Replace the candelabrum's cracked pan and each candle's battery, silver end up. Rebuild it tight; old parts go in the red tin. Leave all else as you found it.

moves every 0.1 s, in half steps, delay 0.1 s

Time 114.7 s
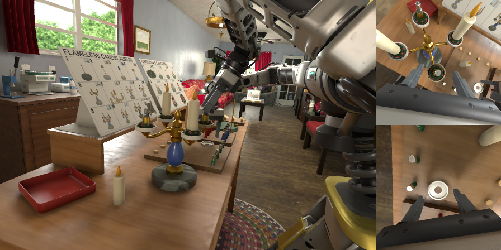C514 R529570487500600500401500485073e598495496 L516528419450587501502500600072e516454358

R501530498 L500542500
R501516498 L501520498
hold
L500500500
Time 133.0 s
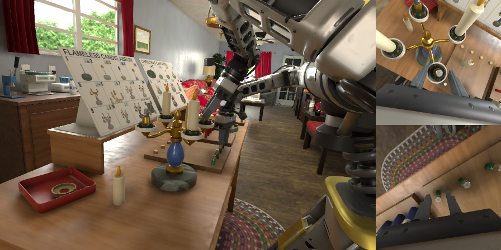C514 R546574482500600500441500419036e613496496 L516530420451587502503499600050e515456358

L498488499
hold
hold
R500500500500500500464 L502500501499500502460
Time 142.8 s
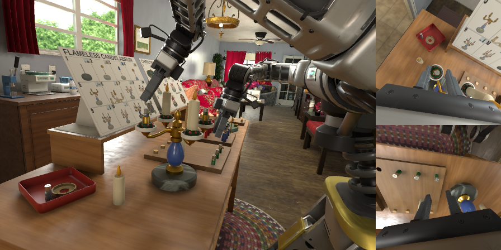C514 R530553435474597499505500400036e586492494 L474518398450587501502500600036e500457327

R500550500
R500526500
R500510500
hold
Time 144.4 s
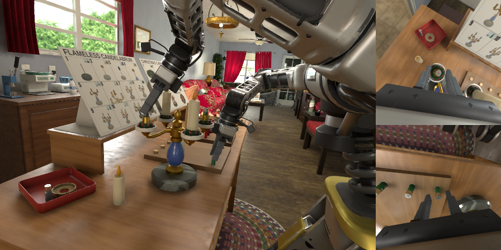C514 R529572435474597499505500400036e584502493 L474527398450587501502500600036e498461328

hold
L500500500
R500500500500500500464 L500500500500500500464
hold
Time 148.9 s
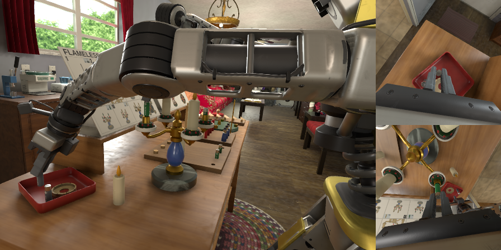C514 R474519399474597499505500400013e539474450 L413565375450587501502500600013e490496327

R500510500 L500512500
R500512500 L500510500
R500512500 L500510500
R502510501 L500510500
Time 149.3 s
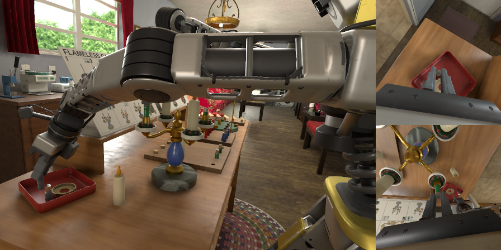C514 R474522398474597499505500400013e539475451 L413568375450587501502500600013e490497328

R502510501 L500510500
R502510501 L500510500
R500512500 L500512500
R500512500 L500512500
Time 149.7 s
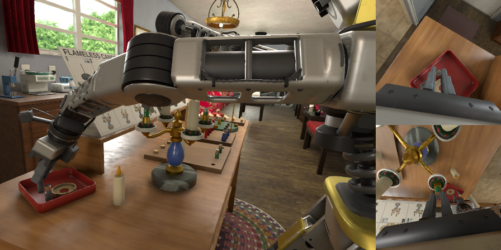C514 R474524399474596499505500400013e538477451 L413570375450587501502500600013e491499329

R500510500 L500510500
R503510499 L500510500
R503508499 L500508500
R500504500
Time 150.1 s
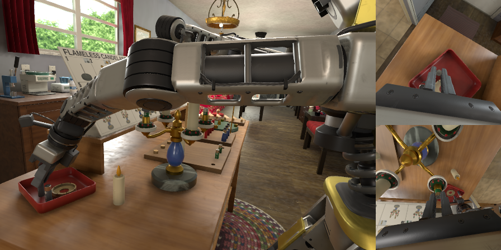C514 R474526398474596499505500400013e538478452 L413572375450587501502500600013e491500329

hold
hold
R500502500500500500513 L500500500500500500513
hold
hold
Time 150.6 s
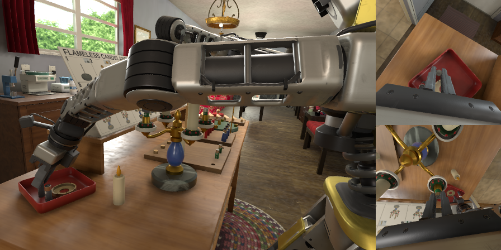C514 R474526398474597499505500400013e538478451 L413573375450587501502500600013e491501330

hold
R500496500 L500498500
R500484500 L500486500
R500464500 L501468498
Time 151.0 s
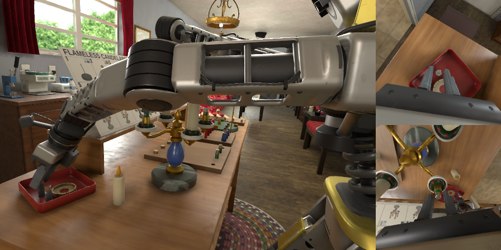C514 R475526398474597499505500400026e538478451 L413572375450587501502500600026e491501329

R502436501 L504442500
R510418506498500499509 L511426502501496498505
R541444525499506495500 L529444499505486491500
R573484546500512493514 L548476498506476485507e500464488
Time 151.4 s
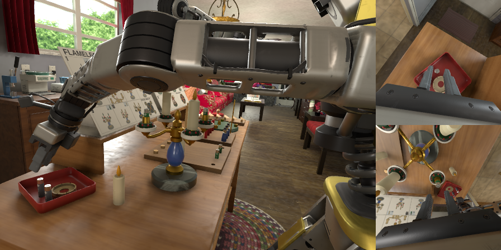C514 R475514399474597498505499400030e540472451 L414561375450587500501500600027e490493326

R588512555500514493500 L557494499506470482500e502472492
R594524558499514490500 L562496502509470482504e501480487
R588534564498516487500 L563496500509470482500e500486484
R577542569498516487500 L561496499509470482505
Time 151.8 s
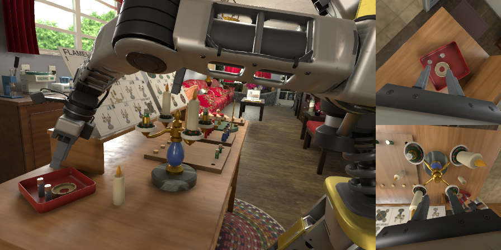C514 R493514410479598500495499400044e549471466 L426558375461592497480495598038e490487323

R558554579498516487500 L561496499507470481500
R536562584498518487503e552530554 L561496499507470481503
R513566587500516488500 L563496500509470482500
R493568586499514490500 L562496502509470482500
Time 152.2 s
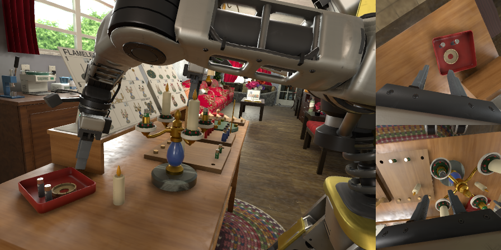C514 R506525427488599500482498402047e561477480 L440557375475597495457494590046e490484319

R482570585499516490500 L560496501509470482500
R480568584499516490500 L562496502507470481500
R478564580500514493500 L560494501507470481500
R479560574500512493500 L555494502507474484500
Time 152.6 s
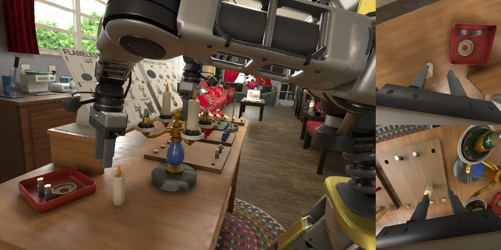C514 R503542448496600500469499405047e566486485 L455555375492600497434497575046e491483314

R485544556500508493500 L539498500505482487500
R491528534500506496500 L525498501502488492500
R495512516
L503500499501498498500
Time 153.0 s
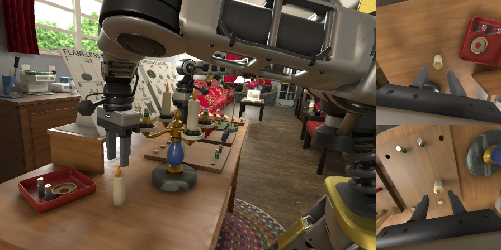C514 R500550459501600500464500407047e567491486 L463555375500600500425500566046e491483311

hold
hold
hold
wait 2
R498518499 L501516503
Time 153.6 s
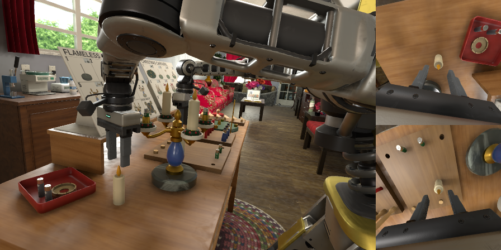C514 R500550459501600500464500407047e567491486 L463555375500600500425500566046e491483311

R498538499 L501536503
R498560499 L499560502
R498572499 L499572502
R500562500 L500564500
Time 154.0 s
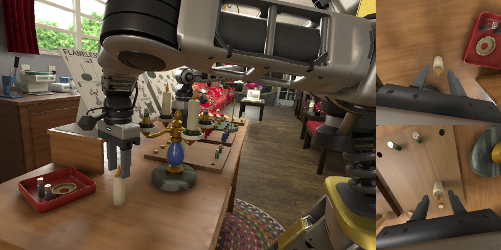C514 R500560459501600500464500407047e566494485 L463564376500600500425500566046e490486312

R500542500 L500542500
R500520500 L500520500
hold
hold
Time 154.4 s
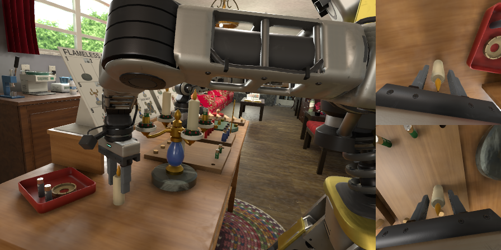C514 R500568459501600500464500407047e565499485 L463572376500600500425500566046e490492314

R502500501500500500460 L500500500500500500460
R500500500500500500460 L500500500500500500460
R500500500500500500460 L500500500500500500473
R500500500500500500490
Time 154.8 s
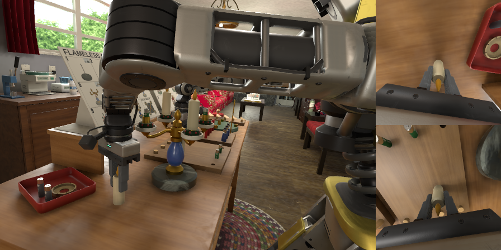C514 R500568459501600500464500407027e565499485 L463572376500600500425500566027e490492314

R500500500500500500490
R500500500500500500490
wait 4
R500486500 L500484500
R501470498e503480502 L500466500e499492497
R501450498e505470503 L500438500e503466490
R502436497 L501414498e506446490
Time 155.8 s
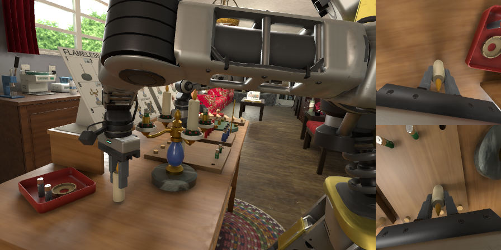C514 R500566459501600500464500407027e565497485 L463570376500600500425500566027e490491313

R510424480500494500500 L502398501
R516418465500486500500 L502394501
R519414456500484500500 L502392501
R523412453500484500500 L502392501
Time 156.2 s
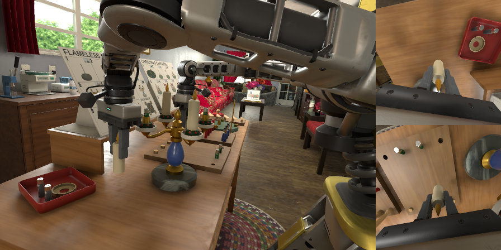C514 R502549454500600500468500405027e567489486 L463548376500600501425500566027e492479311

R523412453500482500500 L501394503
R521412452498482499500 L503394507500498500500
R521414452498482499500 L506396513500490500500
R522414451500482500500e490456482 L511406521500480500500
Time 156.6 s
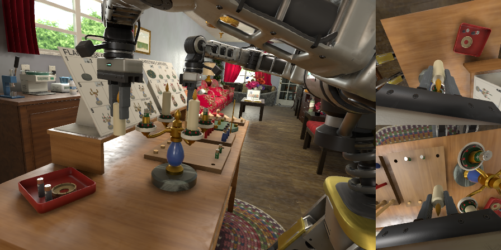C514 R507529444500600500481500402027e566481484 L463524376500600501424500565027e494469311

R524418447500482500500e489454479 L520442537500472500500
R527426439500480500500e487458476 L528478551498468499500
R531452432500480500500e482468475 L524496549498464499500
R532480431500482500500 L519500539500464500500
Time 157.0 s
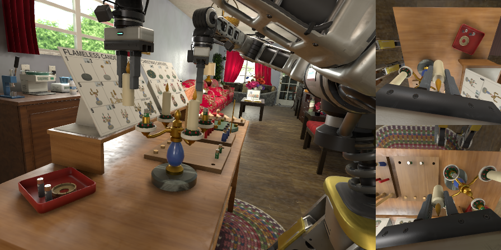C514 R512511432499600500496500400027e564472480 L468510384500600500413500549027e497463318

R523500446498486499500 L517502534502464501500
R514512469498492499500 L517502534500464500500
R505510487 L518500536500466500500
L519498535500470500500
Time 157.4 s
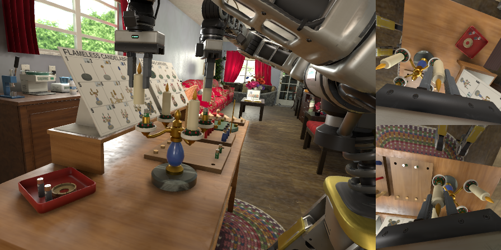C514 R517509421500600500506500400027e560470477 L471510391500600500404500526027e498461325

L515498525500476500500
R500500500 L509500517502484501500
hold
hold
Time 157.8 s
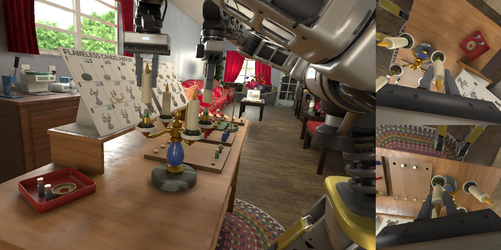C514 R518510420500600499506500400027e560470476 L475510398500600500400500506027e499460330

L500500500
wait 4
R500502500 L500502500
R500506500 L498506499
R498508499 L498508499
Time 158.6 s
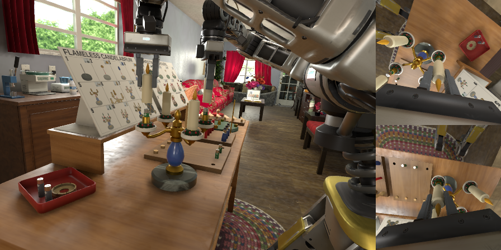C514 R518510420499600499506499400027e560470476 L475510398500600501400500504027e499460330

R498510499 L498510499
R500510500 L500510500
R502510501 L500510500
R500510500 L500510500
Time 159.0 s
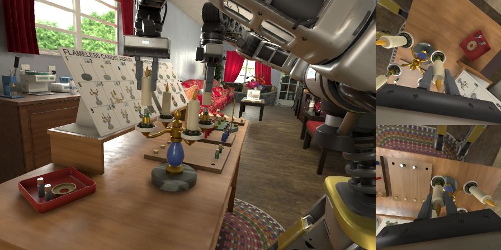C514 R517512420499600499506500400027e560471477 L475512398500600501400500504027e499461330

R500512500 L500510500
R500512500 L500510500
R500510500 L500512500
R500508500 L500512500
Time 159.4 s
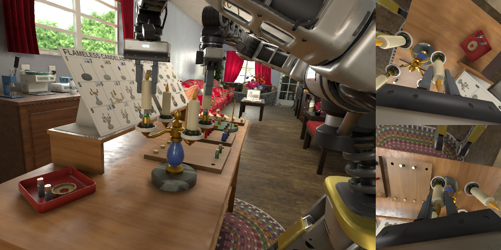C514 R517514420500600499506500400027e560472477 L475514398500600501400500504027e498462330

R500510500 L500510500
R500510500 L500510500
R500510500 L500510500
R500510500 L500510500
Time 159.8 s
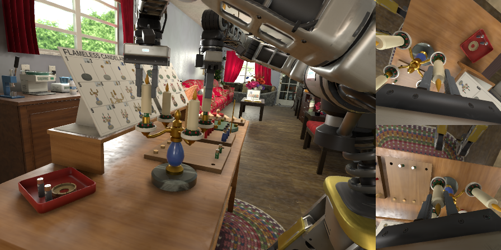C514 R517517420499600499506500400027e560473477 L475517398500600501400500504027e498463329

R500510500 L500510500
R500510500 L500510500
R500510500 L500510500
R500510500 L500510500
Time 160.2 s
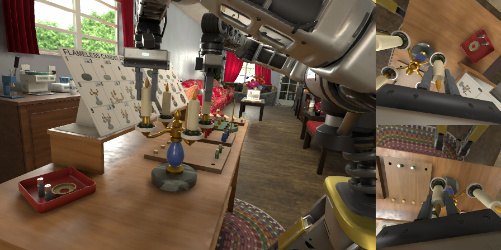C514 R517519420499600499506500400027e560474478 L475519398500600500400500504027e497464329

R500510500 L500510500
R500510500 L500510500
R500510500 L500512500
R500508500 L500508500
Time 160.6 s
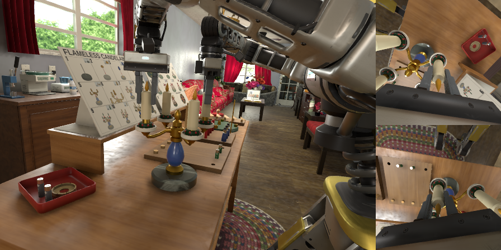C514 R517521420500600499506500400027e559475478 L475522398500600501400500504027e497464329

L500504500
hold
hold
R502502501500546500500e504488498 L500504500500546500500
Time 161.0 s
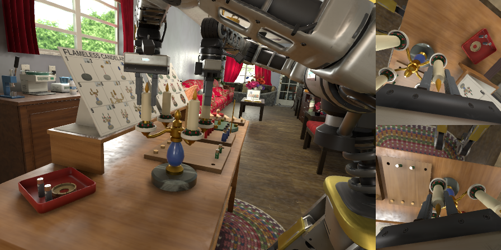C514 R517522420499600500506500400027e559476478 L475522398500600501400500504027e497465329

R502504501500592500500 L500504500500592500500
R502504501500608500500 L500504500500608500500e496510500
R502502501498610499500 L500504500499610502500
R500502500498610499500e507480497 L500504500499610502500
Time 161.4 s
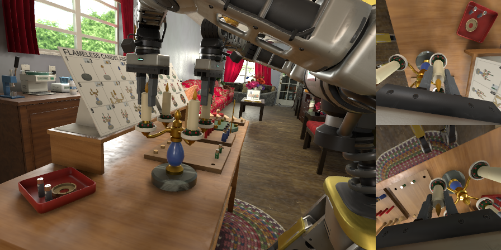C514 R517522420499600500454500411027e560473478 L475522398500600500417500555027e496467329

R500502500498610499500 L500504500500610500500
R500502500498610499500 L500504500500610500500
R500502500498608499500e507482497 L500504500499610502500
R500502500498608499500 L500504500500610500500
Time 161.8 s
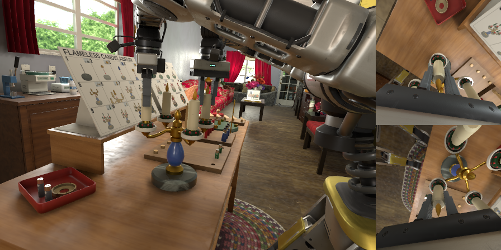C514 R517522420500600500401500485027e561469477 L475522398500600500495500600027e495470329

R500502500498610499500 L500504500500610500500
R500502500498610499500e509478493 L500504500500610500500
R500502500497608501500 L500504500502612501500
R498502499499608502500 L500504500502612501500
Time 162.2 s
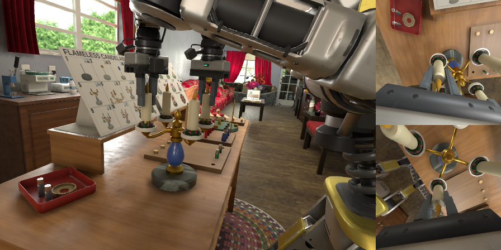C514 R518522420500600500416500555027e563464476 L475522398500600500563500578027e494473329

R498502499498610499500 L500504500500610500500
R498502499497610501500e510476492 L500504500500610500500
R500502500499608502500 L500504500500610500500
R497502501500608500500 L500504500500610500500
